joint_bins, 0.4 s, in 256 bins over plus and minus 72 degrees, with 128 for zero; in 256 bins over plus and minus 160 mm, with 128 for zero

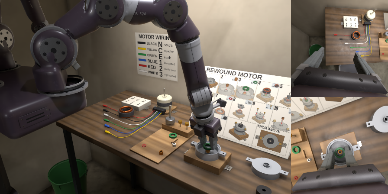R joints 39 57 28 81 100 10 51, 442 -447 75, 32 -4 -95, -15 -99 -1, 33. L joints 22 5 33 125 115 19 33, 402 255 293, 48 -11 -87, -22 -98 1, 94. Torso joints 870. Base. Camera -279 -745 571, 72 58 -37, 61 -79 -5

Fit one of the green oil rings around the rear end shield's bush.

128 128 129 127 129 128 128 75 128 128 128 128 128 128 128 255 128 128 128 128
